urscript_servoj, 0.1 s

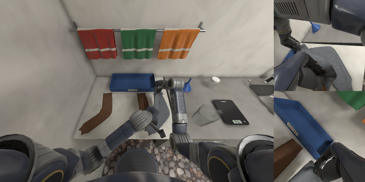R joints 3 24 -4 91 12 -77 -15, 559 -163 409, 3 1 -100, 96 29 3, 0, tips 16 33 124, 20 47 125, 6 48 126, -12 47 122, -27 49 110. L joints -19 10 -38 111 -6 -82 18, 326 -98 409, 2 -1 -100, -77 64 -2, 0, tips 14 -36 125, 22 -50 126, 5 -49 125, -13 -47 122, -27 -49 109. Torso joints 753. Base. Head 0 52. Camera 109 -1 985, 62 0 -79, 0 -100 0
servoj([0.0589, 0.4165, -0.0692, 1.5918, 0.2109, -1.3518, -0.2607]) # right
rq_move(255) # right
set_thumb([0.016, 0.033, 0.124]) # right
set_index([0.020, 0.047, 0.125]) # right
set_middle([0.006, 0.048, 0.126]) # right
set_ring([-0.012, 0.047, 0.122]) # right
set_little([-0.027, 0.049, 0.110]) # right
servoj([-0.3310, 0.1668, -0.6656, 1.9418, -0.1027, -1.4337, 0.3068]) # left
rq_move(255) # left
set_thumb([0.014, -0.036, 0.125]) # left
set_index([0.022, -0.050, 0.126]) # left
set_middle([0.005, -0.049, 0.125]) # left
set_ring([-0.013, -0.047, 0.122]) # left
set_little([-0.027, -0.049, 0.109]) # left
set_torso([0.753])
set_base([0.000, 0.000, 0.0000])
set_head([0.0006, 0.9058])

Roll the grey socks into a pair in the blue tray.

servoj([0.1286, 0.4060, -0.0366, 1.5888, 0.2569, -1.3590, -0.3548]) # right
set_thumb([0.018, 0.065, 0.110]) # right
set_index([0.019, 0.031, 0.117]) # right
set_middle([0.005, 0.038, 0.121]) # right
servoj([-0.3693, 0.2668, -0.7413, 1.8406, -0.1010, -1.4235, 0.4363]) # left
set_thumb([0.019, -0.068, 0.109]) # left
set_index([0.019, -0.031, 0.117]) # left
set_middle([0.005, -0.040, 0.120]) # left
set_little([-0.028, -0.049, 0.109]) # left
set_base([0.000, 0.000, -0.0001])
